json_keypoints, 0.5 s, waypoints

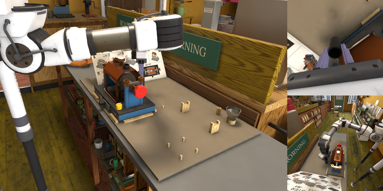R 616 326 119, 0 0 -100, -23 -97 0, 34. Base. Camera 395 -601 494, 22 86 -46, 97 -24 2
{"arm": {"points": [615.8, 325.7, 238.7, 622.3, 352.1, 118.8, 609.9, 300.1, 118.6]}, "base": [0.0, 0.0, 0.000]}

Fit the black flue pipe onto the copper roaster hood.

{"arm": {"points": [605.3, 313.3, 431.6, 607.7, 323.3, 311.6, 603.1, 303.8, 311.6]}, "base": [-0.1, 0.0, 0.000]}
